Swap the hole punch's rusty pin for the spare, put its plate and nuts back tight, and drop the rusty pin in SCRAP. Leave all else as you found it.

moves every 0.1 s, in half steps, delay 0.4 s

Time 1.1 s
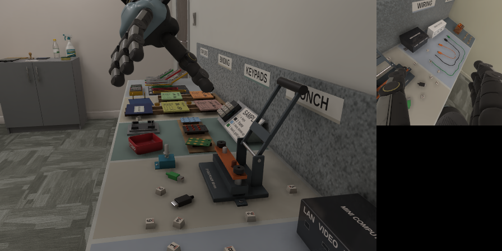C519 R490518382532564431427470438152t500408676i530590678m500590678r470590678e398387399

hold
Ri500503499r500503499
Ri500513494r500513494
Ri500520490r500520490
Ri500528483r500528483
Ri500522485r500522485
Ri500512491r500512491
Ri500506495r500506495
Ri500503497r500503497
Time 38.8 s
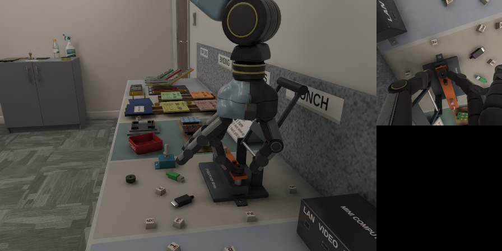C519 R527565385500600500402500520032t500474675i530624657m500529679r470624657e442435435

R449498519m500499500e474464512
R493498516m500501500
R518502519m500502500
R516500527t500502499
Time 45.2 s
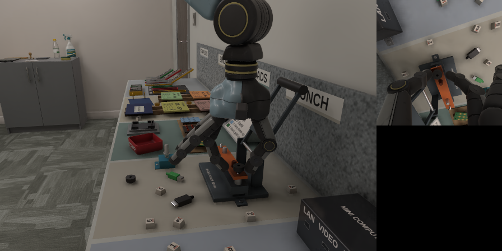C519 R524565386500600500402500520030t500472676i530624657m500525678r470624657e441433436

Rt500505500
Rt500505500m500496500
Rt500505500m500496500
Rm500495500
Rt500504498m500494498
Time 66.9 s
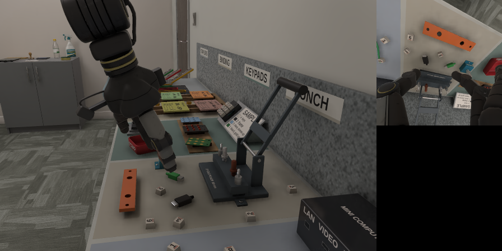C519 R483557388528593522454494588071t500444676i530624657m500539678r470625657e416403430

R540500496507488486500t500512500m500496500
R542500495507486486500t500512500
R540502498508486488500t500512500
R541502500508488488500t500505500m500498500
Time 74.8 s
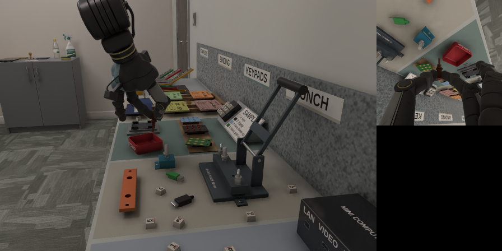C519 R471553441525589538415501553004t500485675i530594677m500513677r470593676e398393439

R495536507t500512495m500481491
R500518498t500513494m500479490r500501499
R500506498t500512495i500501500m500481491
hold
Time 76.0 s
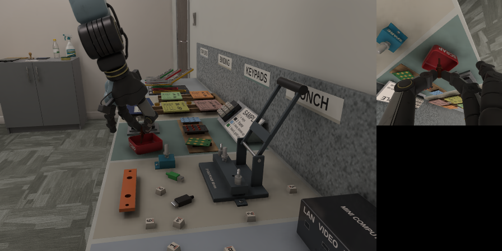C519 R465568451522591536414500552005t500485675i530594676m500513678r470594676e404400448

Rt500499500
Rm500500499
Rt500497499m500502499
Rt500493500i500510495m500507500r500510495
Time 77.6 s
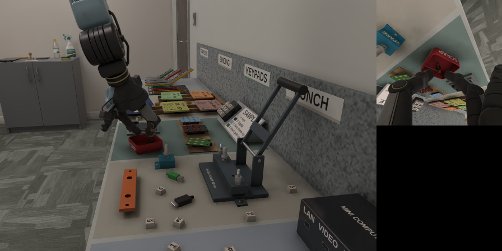C519 R465570451522591536414500552024t500475675i530623659m500523678r470623659e407403450

R516452470514504491500i500503497
R532460446518504490500
R542480426520504490500e544512454
R548496417518504488500
R549504419516504489500
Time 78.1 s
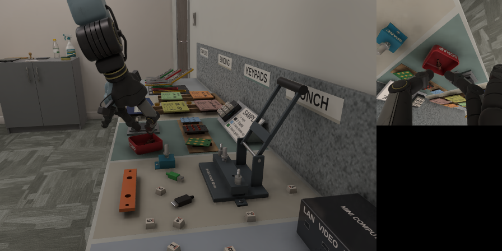C519 R465566450525589539415501553024t500475675i530622659m500523678r470623659e404400447

R542504428514504489500
R536506437513504491500
R528510456509504494500
R517518472507502496500
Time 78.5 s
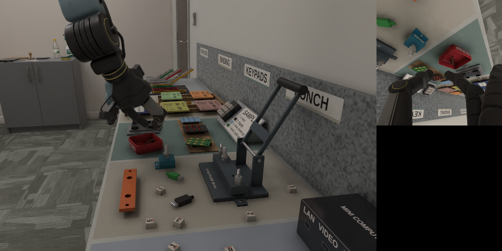C519 R474560437532581549417500556024t500475675i530622659m500523678r470623659e411401437

R507516486
R503510493
hold
hold
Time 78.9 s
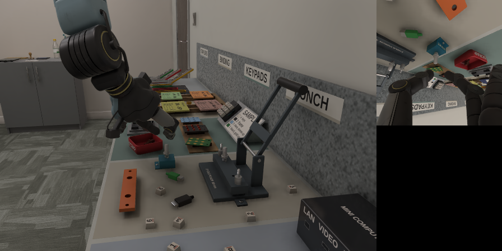C519 R482561424538575555418500558024t500475675i530622659m500523678r470623659e422407428

hold
R503516504
R506532507
R505536505
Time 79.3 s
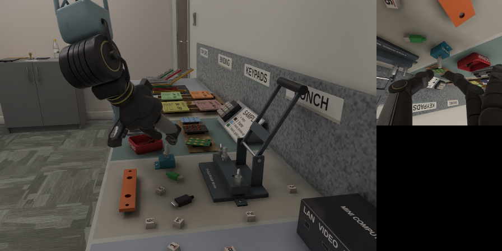C519 R483564422539573556419499558024t500475675i530622659m500523678r470623659e425410427

R500526502
R498514498
hold
R500500500
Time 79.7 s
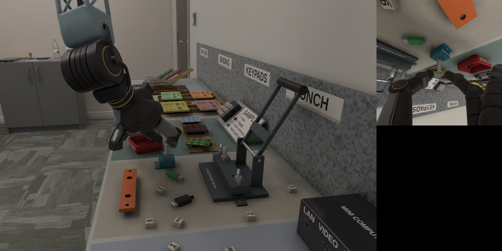C519 R483567423539573556418499558024t500475675i530622659m500523678r470623659e428413428

Rt500501500i500503498m500499500r500502498
Rt500504500m500496500
hold
Rt500504500m500496500
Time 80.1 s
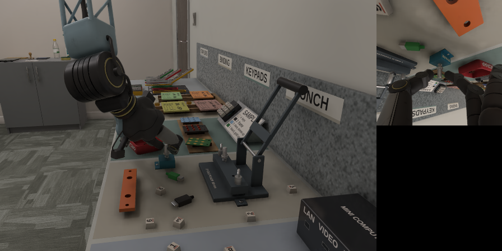C519 R483571423539573556419499558024t500475675i530622659m500523678r470623659e430416428

Rt500504500m500496500
Rt500504500m500496500
Rt500504500m500496500
Rt500504500m500496500
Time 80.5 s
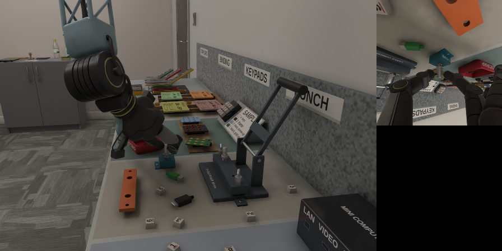C519 R483570423539573556419499558019t500477675i530624657m500520678r470622659e430416428

Rt500504500m500496500
Rt500503499i500499501m500493498r500502498
Rt500514494i500494505m500477489r500499501
Rt500523488i500493506m500464479r500496504
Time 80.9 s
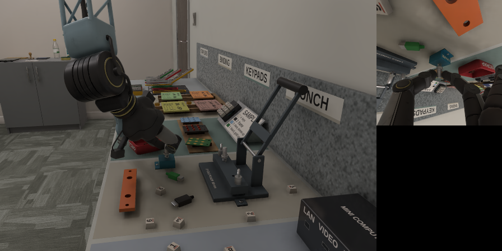C519 R483570423539573556419499558010t500482675i530625657m500515678r470622659e430416428

Rt500526486i500492506m500461476r500492506
Rt500527486i500492506m500460476r500491507
Ri500492506r500492506
Rt500526487i500492505r500492505
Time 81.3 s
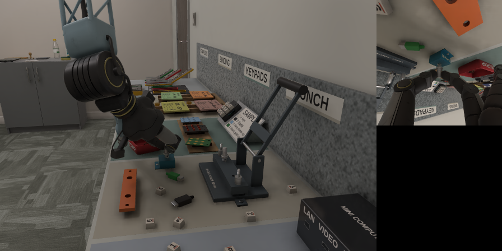C519 R483570423539573556419499558005t500484675i530621659m500513677r470621661e430416428

Ri500492505
Ri500492505r500495503
Ri500492505r500493504
Ri500492505r500493504
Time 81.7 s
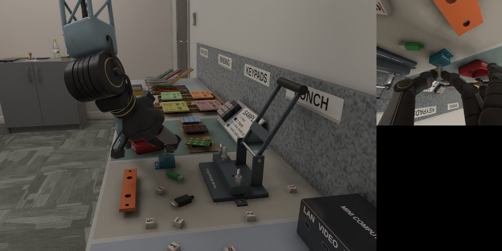C519 R483570423539573556419499558004t500485675i530612667m500513677r470611668e430416428

Ri500492504
R500498500
R500492500r500498501
R500484498e491490506
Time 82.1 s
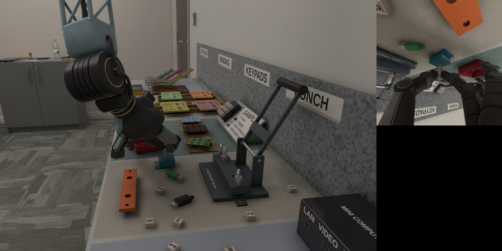C519 R483570423539573556419499558004t500485675i530601673m500513677r470602673e430416428

R500480498
R500478500
R500476500
R500468500
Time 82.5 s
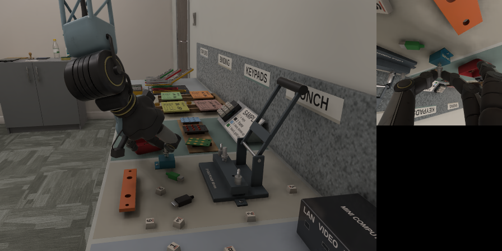C519 R483570423539573556419499558004t500485675i530596676m500513677r470599675e430415428

R502452500500502500500
R509436494
R533440471500504498500
R559456447
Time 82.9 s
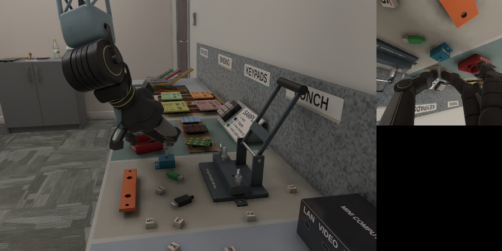C519 R483565423539573556419499558004t500485675i530596676m500513677r470599675e427412428

R576480431500504500500
R581494428500504500500
R583500428500504500500e546540476
R583500428500504498500e546542476
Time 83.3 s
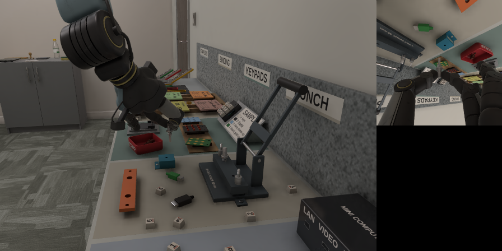C519 R488553419541573554420500560004t500485675i530596676m500513677r470599675e419404426

R580502431500504498500
R575510438500504498500
R564526454
R548538476
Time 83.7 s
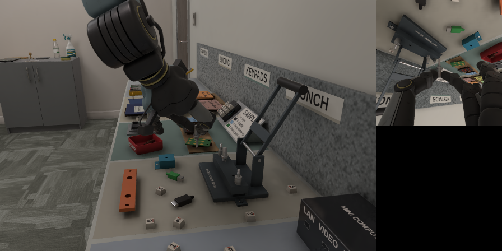C519 R505552405541573554421499562004t500485675i530596676m500513677r470599675e426409420

R529538492
R516530499
R506518501
R502506502500502500500
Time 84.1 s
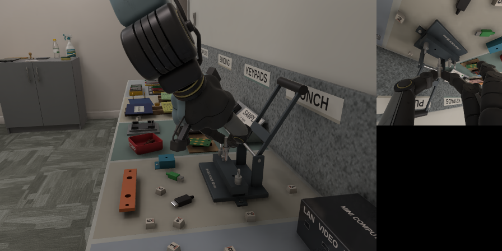C519 R519555393543573553422500563004t500485675i530596676m500513677r470599675e435418414

hold
hold
hold
R498504498502500500500
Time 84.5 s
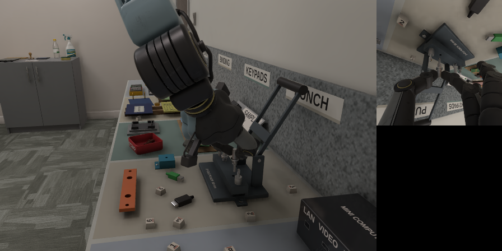C519 R523561393543573553422500563004t500485675i530596676m500513677r470599675e440425413

R498506498
R500508498504500501500
R500508502504500501500
R500508500504500501500
R500508500504500501500
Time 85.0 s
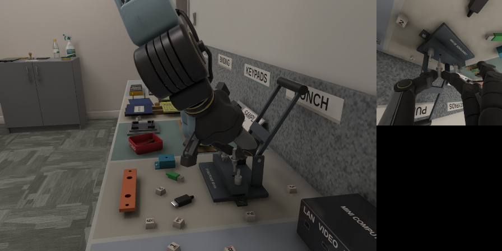C519 R522561393543573553423499564004t500485675i530596676m500513677r470599675e440425412

R500506498
R500506498
R498506500
R498508500
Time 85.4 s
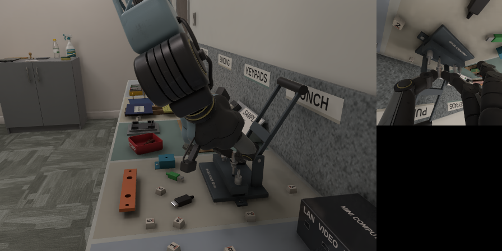C519 R523563393543572555423497564004t500485675i530596676m500513677r470599675e442426411

R500508500
R500508500
R500508500
R500510500
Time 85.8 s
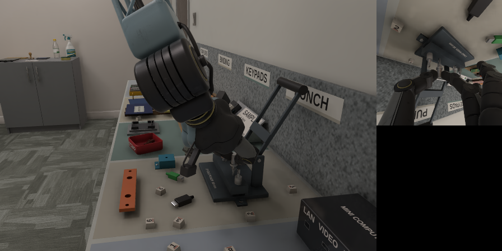C519 R522564393543571556423496564004t500485675i530596676m500513677r470599675e442428410

R500510500
R500510500
R500508500
R498508500
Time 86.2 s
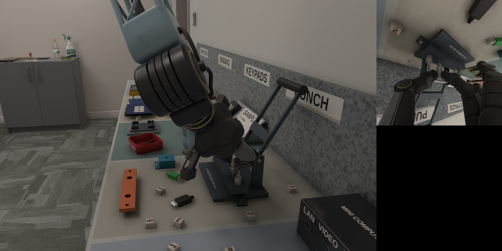C519 R522566393543571556423496564004t500485675i530596676m500513677r470599675e443429410

R498506500
R500500500
R500500500
hold
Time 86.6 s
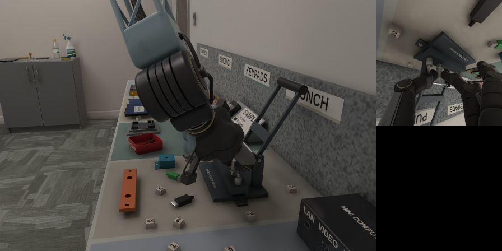C519 R523568393543571556423496564004t500485674i530596676m500513677r470599675e444430410

hold
hold
hold
Rt500524488i500499500m500461477r500498500
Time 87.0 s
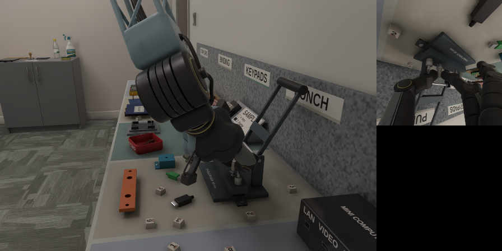C519 R523568393543571556423496564004t500485674i530596676m500513677r470599675e444430410

R498498500t500512495m500480491r500499500
R498496500t500499500i500501500m500499500r500501500
Ri500501500m500501500
hold
Rt500500499m500500499
R500496498t500499499m500500499
R500482498t500495500i500503498m500505500r500503498
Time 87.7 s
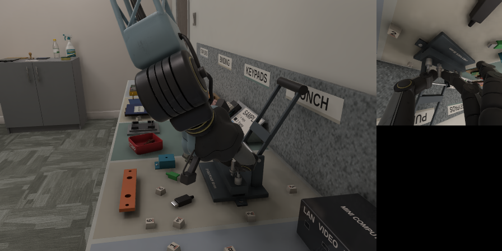C519 R522568393543571556423496564006t500484675i530595676m500513678r470598675e444430410

R498466498t500489501i500516491m500510500r500513492
R486452501497504505500t500489501i500519489m500510500r500519488
R469450500494508509500t500497501i500519488m500502500r500519487
R449460498491516516500t500498500i500514490m500502500
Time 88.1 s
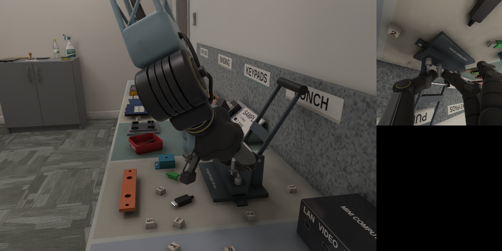C519 R522567393543571556423496564009t500483675i530596676m500516678r470599675e444430410

R436478499488522521500t500496500i500510492m500504500r500507494
R428492498484524524500t500492500m500508500r500504496
R424496499485524526500t500489500i500503497m500511500r500503497
R424496497485524526500t500488500m500511500r500504496
